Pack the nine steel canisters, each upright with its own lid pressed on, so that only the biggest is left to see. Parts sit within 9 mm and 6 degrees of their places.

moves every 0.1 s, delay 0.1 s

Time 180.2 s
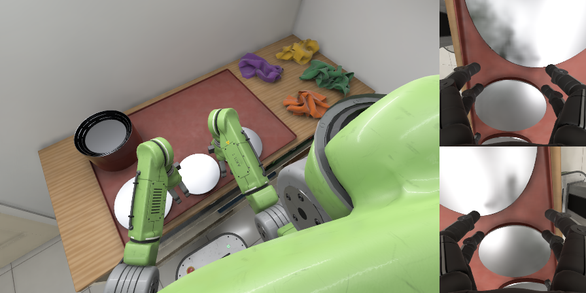C560 R504681339500600500534500406096t518444647i518556647m482556647r482444647e537629270 L459681314500600500436500577097t518556647i518444647m482444647r482556647e454636239 E470560

hold
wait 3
R500500500
hold
hold
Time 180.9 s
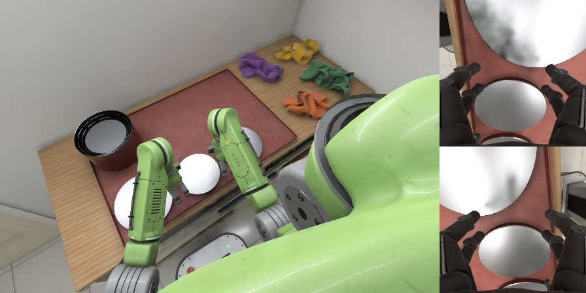C560 R504681339500600500534500406096t518444647i518556647m482556647r482444647e537629271 L459681313500600500436500577097t518556647i518444647m482444647r482556647e454636239 E470560

hold
Lt500500502i500498501
Lt500507500i500489498
Lt500516496i500486496
R500500499 Lt500520493i500486496
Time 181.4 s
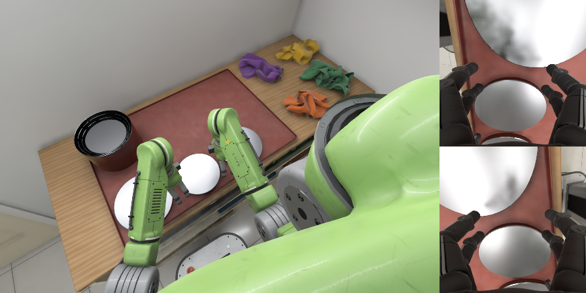C560 R504681339500600500534500406096t518444647i518556647m482556647r482444647e537629270 L459681313500600500436500577112t518564647i518435645m482444647r482556647e454636238 E470560

Lt500516494i500486495
Lt500510497i500487495
Lt500506498i500489496
Lt500505498i500492497
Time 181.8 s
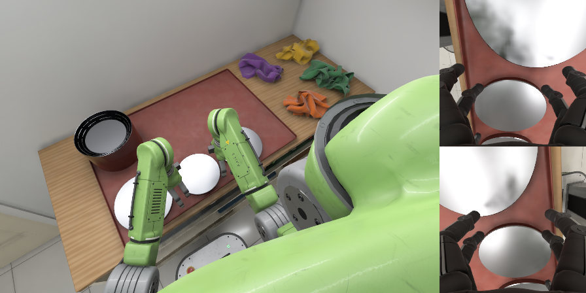C560 R504681339500600500534500406096t518444647i518556647m482556647r482444647e537629270 L459681313500600500436500577126t518581641i518420640m482444647r482556647e454636238 E470560

Lt500505498i500494498
Lt500505498i500495498
Lt500504498i500495498
Lt500504498i500495498
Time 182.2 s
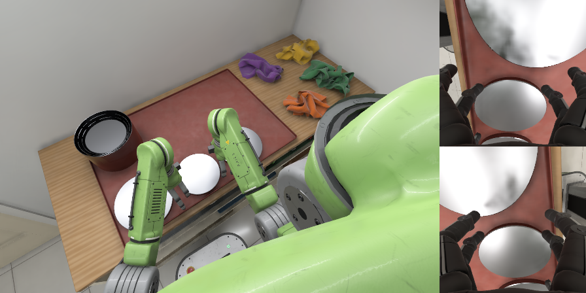C560 R504681339500600500534500406096t518444647i518556647m482556647r482444647e537629270 L459681313500600500436500577126t518587638i518413637m482444647r482556647e454636238 E470560

Lt500504498i500496498
Lt500503498i500496498
Lt500503498i500496498
L501499500t500503498
Li500497499
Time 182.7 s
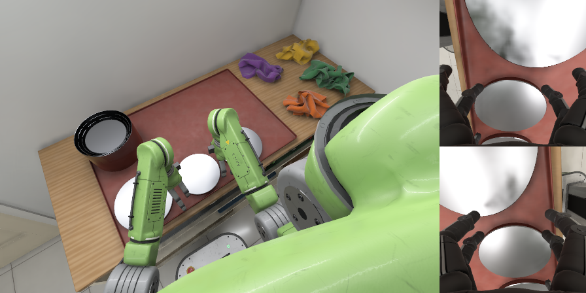C560 R504681339500600500534500406096t518444647i518556647m482556647r482444647e537629270 L459681313500600500436500577126t518591636i518407635m482444647r482556647e454636238 E470560

Lt500502499i500497498
Lt500502499i500496498
Lt500502498i500496497
Rt500503502i500501501 Lt500503498i500496498
Rt500495500i500507499 Lt500503498i500496497
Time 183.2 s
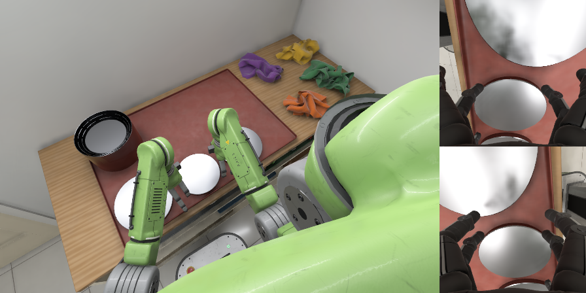C560 R504681339500600500534500406096t518444647i518556647m482556647r482444647e537629270 L460681314500600500436500577126t518596632i518400631m482444647r482556647e454636239 E470560

Rt500489498i500507499 Li500496497
Ri500507499 Lt500501499
Rt500489497i500507498
Rt500489496i500507498
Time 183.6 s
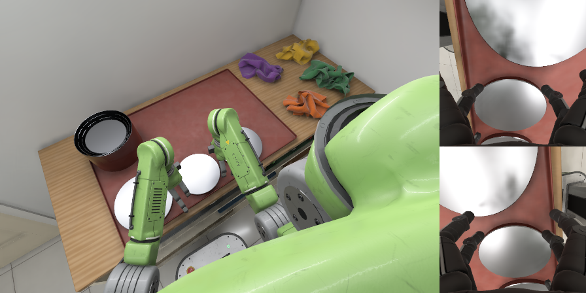C560 R504681339500600500534500406113t518434646i518564646m482556647r482444647e537629270 L460681314500600500436500577126t518598631i518396628m482444647r482556647e454636239 E470560

Rt500490497i500507498
Rt500493498i500507498
Rt500495499i500507498
Rt500495498i500507497
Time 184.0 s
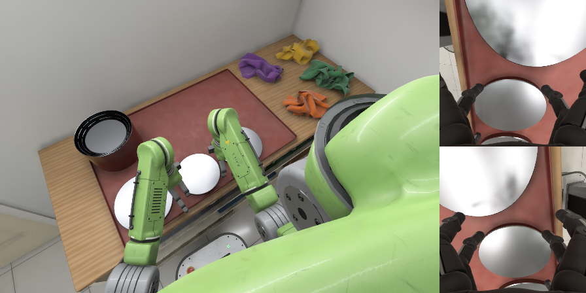C560 R504681339500600500534500406126t518422642i518573644m482556647r482444647e537629270 L460681314500600500436500577126t518598631i518396628m482444647r482556647e454636239 E470560

Rt500495498i500507497
Rt500495498i500507497
Ri500507497
R500501499t500497498i500506497 L500502499500499500500
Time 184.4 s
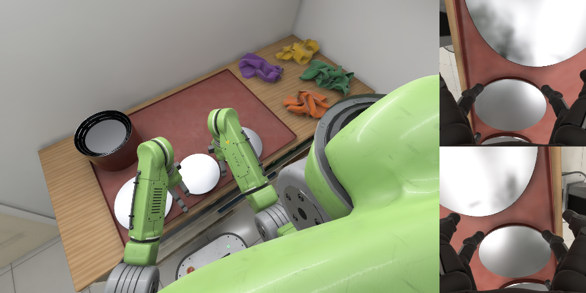C560 R504681339500600500534500406126t519416640i518580641m482556647r482444647e537629270 L460681314500600500436500577126t518598631i518396628m482444647r482556647e454636239 E470560

R501505499t500497499i500505498 L501505500
R501510499t500497499 L501509500
R501514499t500498499i500503499 L501513499
R500514499t500497498i500503499 L500514499
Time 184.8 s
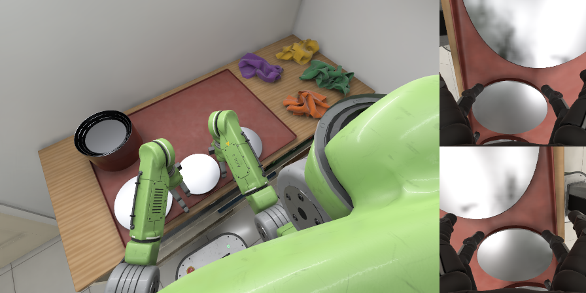C560 R504685339500600500534500406126t519412638i518587638m482556647r482444647e538630270 L460685314500600500436500576126t518598631i518396628m482444647r482556647e454637239 E470560

R499510499t500497498i500503499 L500511499
R498506498i500503499 L502507500
R496503496i500503499 L505503501
R494501495t500499500i500503499 L506501502
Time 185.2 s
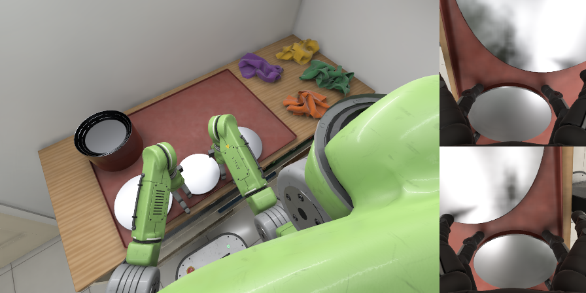C560 R504689339500600500534500406126t519409636i518591636m482556647r482444647e538631270 L461689315500600500436500576126t518598631i518396628m482444647r482556647e454637239 E470560

R493500495500501500500t500500501i500503498 L506500503500498500500
R494500496500502500500t500501501i500504498 L506499503500497500500
R495500496500502500500t500500501i500504498 L506499503
R495499496t499498499i500503498r500504500 L505499502501498500500
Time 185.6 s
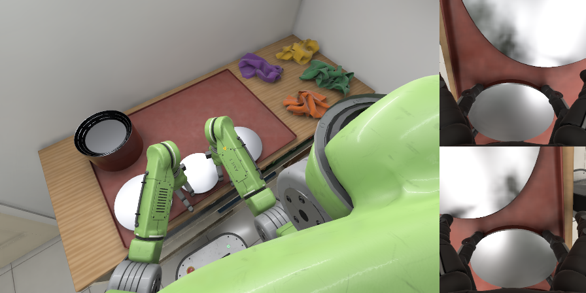C560 R502689338500600501532501405126t519408637i518596634m482557647r482440646e538632270 L463689316500600500434500575126t518598631i518396628m482444646r482558646e455637240 E470560

R496499496499501501500t499497497i500504497m501499500r501506500 Lr500498500
R497500496499501501500t499493495i500504497m501499500r501509501 L503498501r500496501
Rt500495496i500503498m501499500r501508501
R497499497i500502498m502498500r501508501
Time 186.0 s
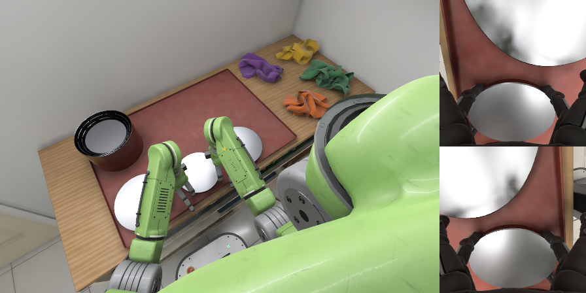C560 R501689338501600501531500405126t518402632i518600631m482557646r482439646e538632270 L463689316499600500433500574126t518598631i518396628m482444646r482559646e455637240 E470560

Lm501500500r501495501
hold
R497496496 L503496501
R497492496 L503491501
R497484497 L503482501
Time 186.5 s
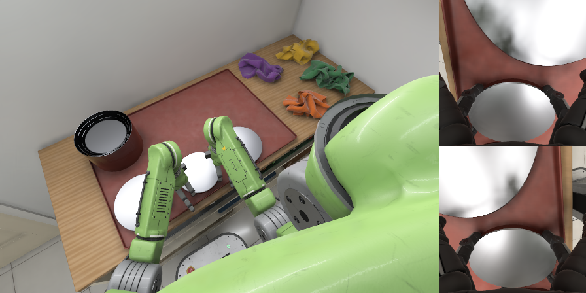C560 R501688338501600501531500405126t518402631i518601630m482557646r482438646e538631270 L463688316499600500433500574126t518598631i518396628m482444646r482559646e455637240 E470560

R497474497 L503472501
R494464498 L500463502
R490458499 L496456503500500499500
R484455501 L490454506
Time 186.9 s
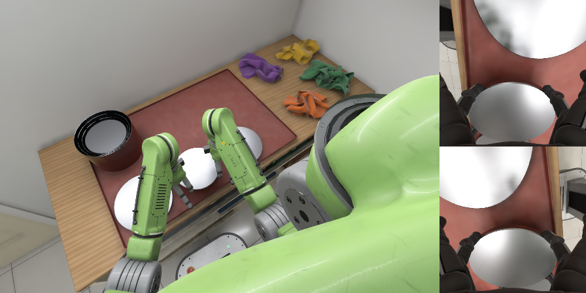C560 R500677338500600501531501405126t518402631i518601630m482557646r482438646e537629271 L462677316499600500433499574126t518598631i518396628m482444646r482559646e455635241 E470560

R476457504 L482457508
R468463505499501501500 L473462511500501499500
R462470506499504501500 L465469514500503499500
R457477506499505501500 L460476516500505500500
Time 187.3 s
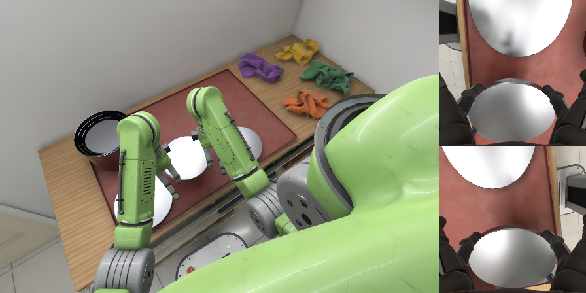C560 R491660341501600500530500404126t518402631i518601630m482557646r482438646e532621278 L452661320500600500434500576126t518598631i518396628m482443646r482559647e453626247 E470560

R454483507500505501500 L457482517500505500500
R453487508500504501500 L456486517501504499500
R453488508500504501500 L456488517501503499500
R452488508500504501500 L456488517501503500500
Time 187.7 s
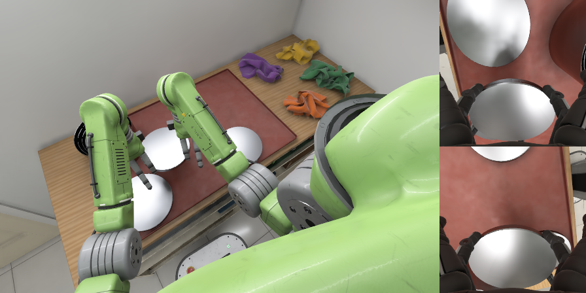C560 R473654345501600500523500403126t518402631i518601630m482557646r482439646e522616288 L433654327500600500440500580126t518598631i518396628m482443646r482559647e447618254 E470560

R452488509500504502500 L456488517501504500500
R453488509500504502500 L457488517501504500500
R453488508500504502500 L457488517501503500500
R453488508501504502500 L457489517501503500500
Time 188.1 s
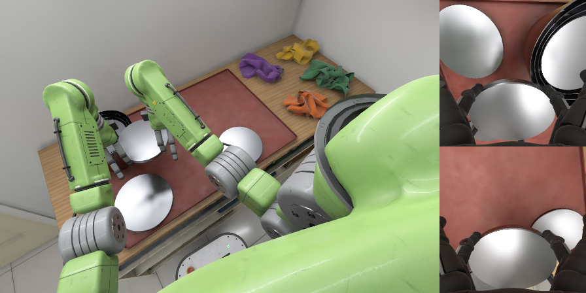C560 R452650351501600499516499401126t518402631i518601630m482557646r482439646e505611300 L411650335500600500445500583126t518598631i518396628m482443646r482559647e436611266 E470560

R453487509501504501500 L457489517501504500500
R453487509500504501500 L457488517501504500500
R453487508500504502500 L457488516501503500500
R453489508501504502500e480490510 L457489517501503500500e473458520
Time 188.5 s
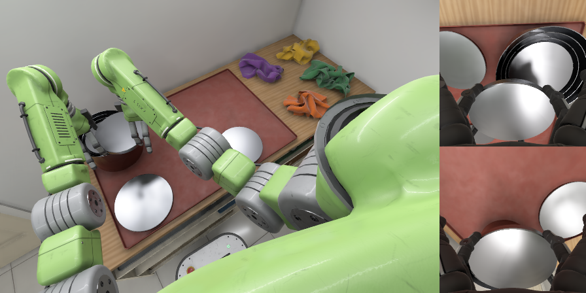C560 R433646355502600499511499401126t518402631i518601630m482557646r482439646e491603308 L391646342500600499450500586126t518598631i518396628m482443646r482559647e425602275 E470560

R453490508501505502500 L457491518501505500500
R459496507500504501500 L464498515501504500500
R469508505 L474510510
R481515502 L487516506
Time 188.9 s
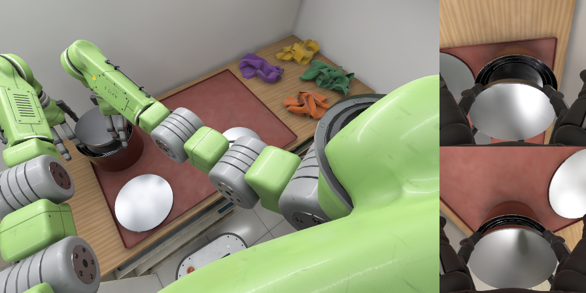C560 R418647359502600499506499400126t518402631i518601630m482557646r482439646e479594314 L375647348500600499455501589126t518598631i518396628m482443646r482558647e416589282 E470560

R491512500 L497514502
R498506498 L504508500
R500501497501500502500
R500498498 L506499500
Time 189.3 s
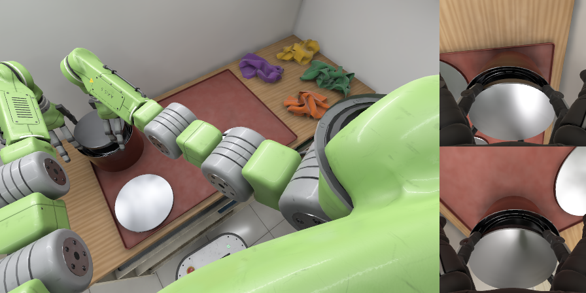C560 R415652360501600499505499400126t518402631i518601630m482557646r482439646e477593314 L373651348499600499455500589126t518598631i518396628m482443646r482558647e414590282 E470560

hold
hold
R500502496 L506504498
R501506493 L507508495
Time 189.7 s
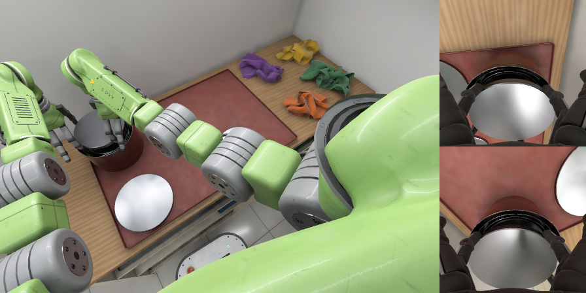C560 R415652360501600500505500400126t518402631i518601630m482557646r482439646e477594314 L372651349499600500455500589126t518598631i518396628m482443646r482558647e414590283 E470560

R501509493 L507511495
R501508496 L507511498
R500505498 L506506500
hold
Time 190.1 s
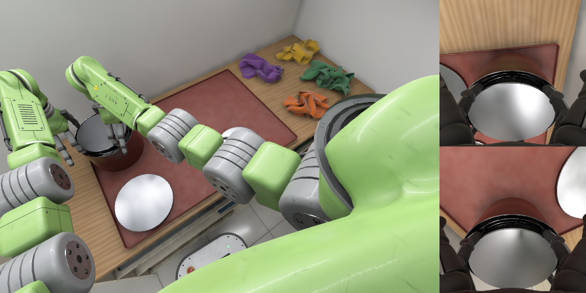C560 R416657359501600500505500400126t518402631i518601630m482557646r482439646e478597313 L373656348499600500455500589126t518598631i518396628m482443646r482558647e415594282 E470560

hold
hold
R502497498t501518512i500471517m500499501r500503501 L503499499t500482512i500530518r500499500
R505497498t501533515i500465517 L501499498t500467516i500538519r500499500
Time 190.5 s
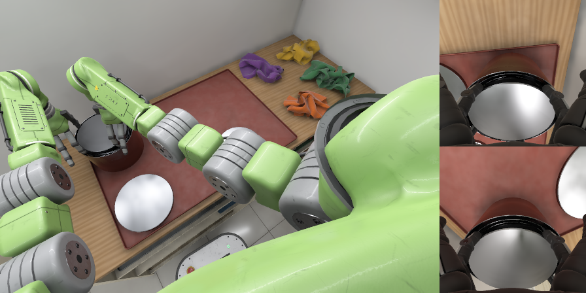C560 R416657359501600500505500400126t518402632i518600630m482557646r482439646e478597313 L373656347499600500455500589126t518598631i518397629m482443646r482558647e415594281 E470560

R506497499t500532512i500466513m500499500 L499499498t500467513i500536514r500499500
R507497501i500480504m500500499r500502501 L497499497i500520504r500500501
R509496501t500509501i500487501m500501500 L495496496t500491501i500513500r500501500
R510494501i500495500 L494493496i500505500r500501500
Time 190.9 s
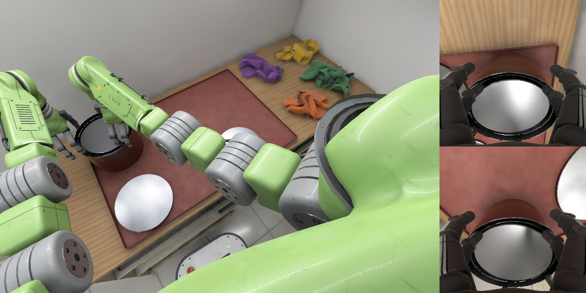C560 R417656359500600500506500400106t518438647i518560647m482556646r482442647e480599312 L371656347500600500454500589106t518561647i518439647m482444646r482559647e413593281 E470560

R512491502t500504500i500496500 L497490498t500496500i500505500
R515489502t500498500m500496500r500503500 L504488500t500502501i500505501m500504501r500494501
R526492504t500501501i500490501m500489501r500512501 L516489505t500493502i500519501m500517501r500480501
R538495507t500503500i500499500m500499500r500502500 L527493511t500497500i500501500m500499500r500499500
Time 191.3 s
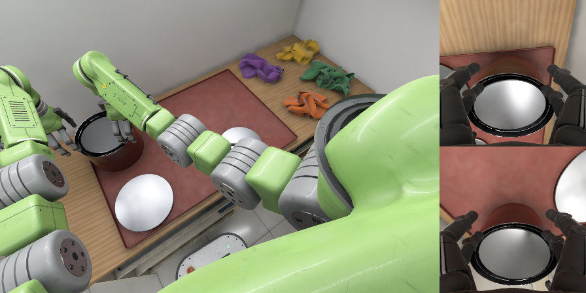C560 R422653360500600500506500400101t518440647i518557647m482556647r482443647e483601312 L371652347500600500454500589099t518560648i518445647m482446647r482556647e413591282 E470560

R545498509t500506500i500496500m500497500r500503500 L534496515t500492499i500506500m500505500r500494500
R547499509t500502499i500504499m500505499r500496499 L537499516t500501498i500491499m500490499r500509499
R546499508 L535500516t500502499
R542499508m500504500 L532500514
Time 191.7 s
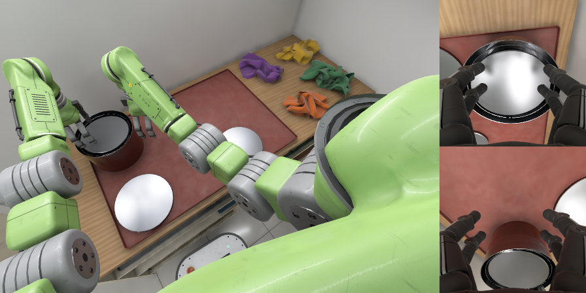C560 R440652364499600500505500400094t518444647i518554647m482554647r482446647e493609312 L384651354500600500454500589090t518554647i518448647m482448647r482552647e419592284 E470560

R532499506 L524500510
R521500503 L515501505m500499500
R510500501 L506500501
R503499499 L502499499
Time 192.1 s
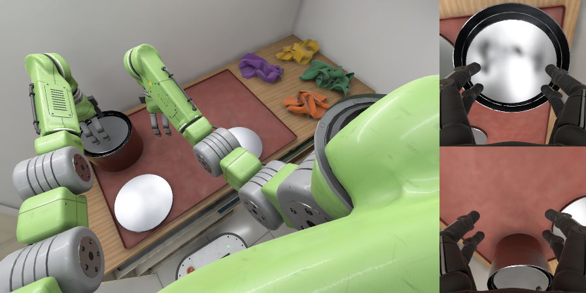C560 R452652366500600500505500400097t518443646i518556646m482557647r482444647e501612311 L393652358500600500454500589096t518556647i518444647m482443647r482556647e424592287 E470560

hold
hold
hold
hold
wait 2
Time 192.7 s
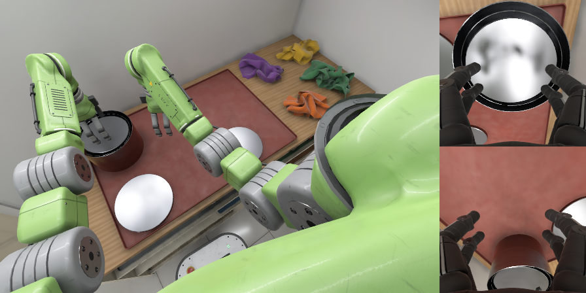C560 R452652366500600500505500400097t518443646i518556646m482557647r482444647e501612311 L393652358500600500454500589096t518556647i518444647m482443647r482556647e424592287 E470560

R501499499 L501499498
R502499499
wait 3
L501503500
L502508502
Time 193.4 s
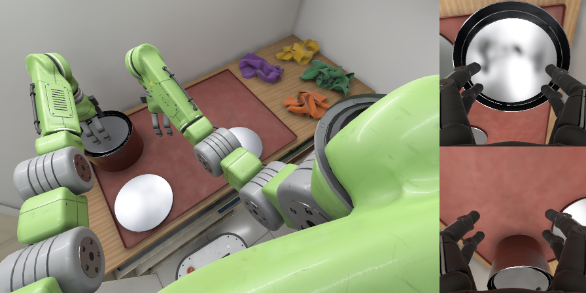C560 R452652366500600500505500400097t518443646i518556646m482557647r482444647e501612311 L393652359500600500454500589096t518556647i518444647m482443647r482556647e424592287 E470560

L502512501
L501511499
L501509498
L500505498
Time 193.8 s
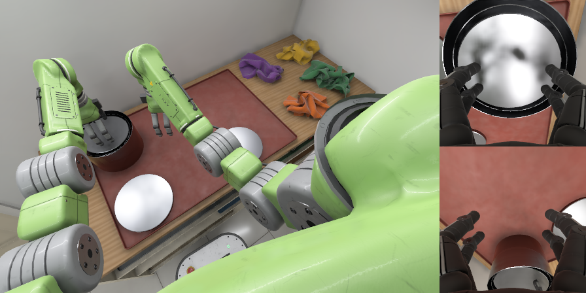C560 R452652366500600500505500400097t518443646i518556646m482557647r482444647e502612311 L393657359500600500454500589097t518556647i518444647m482443647r482556647e424593288 E470560

L500502496
L501502494
L501502493
L500502493
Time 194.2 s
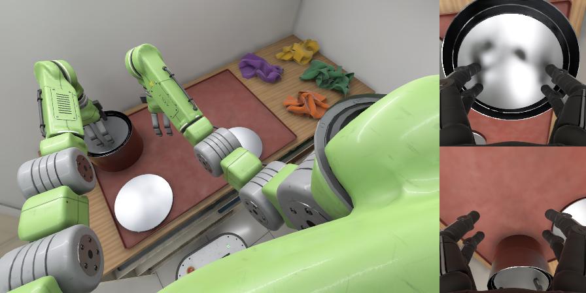C560 R452652366500600500505500400097t518443646i518556646m482557647r482444647e501612311 L393657359500600500454500589095t518556647i518445646m482443647r482556647e424594288 E470560

L500503493i500497500
L500500495i500499500
hold
L501498498
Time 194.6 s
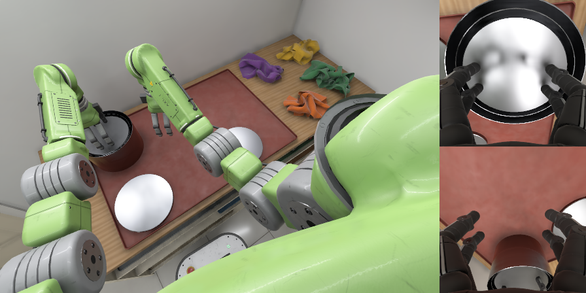C560 R452652366500600500506500400097t518443646i518556646m482557647r482444647e502612311 L393659357500600500454500589097t518556647i518444647m482443647r482556647e425597286 E470560

L501495499
L501493500
L501493501
L501494502
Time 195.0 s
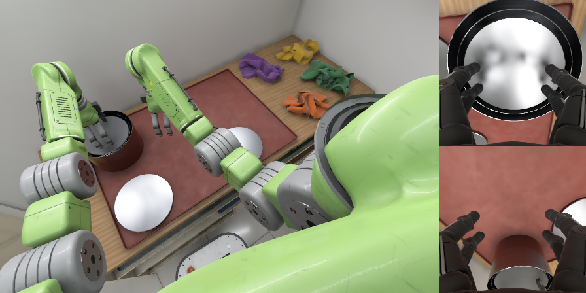C560 R452652366500600500505500400097t518443646i518556646m482557647r482444647e501612311 L393657357500600500454500589097t518556647i518444647m482443647r482556647e424595286 E470560

hold
L501498500
hold
hold
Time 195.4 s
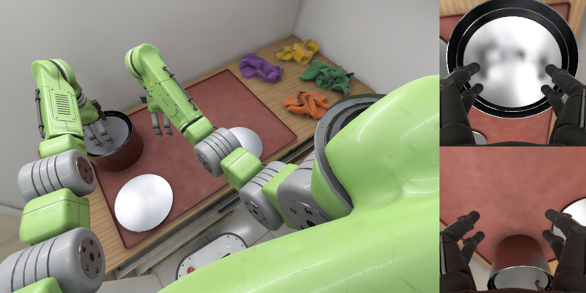C560 R452652366500600500505500400097t518443646i518556646m482557647r482444647e501612311 L393656358500600500454500589097t518556647i518444647m482443647r482556647e424594287 E470560

hold
L501501498
L502504497
L502506497
L502506498
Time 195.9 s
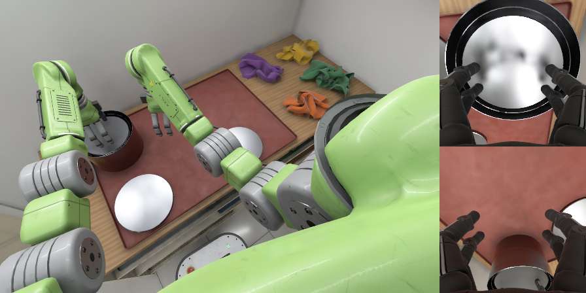C560 R452652366500600500505500400097t518443646i518556646m482557647r482444647e501612311 L393658358500600500454500589097t518556647i518444647m482443647r482556647e424595286 E470560

L501507498501500499500
L501509498
L501509497500500500500
L502513496m500501500
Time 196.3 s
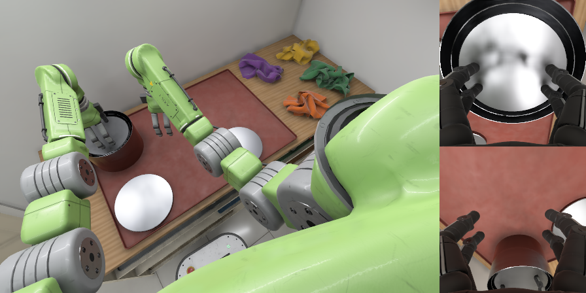C560 R452652366500600500505500400097t518443646i518556646m482557647r482444647e501612311 L393660358501600501454500589098t518556647i518443646m482442646r482556647e424596287 E470560

L502516495r500501500
L502519495i500501501
L501519495m500501500
Lm500502501
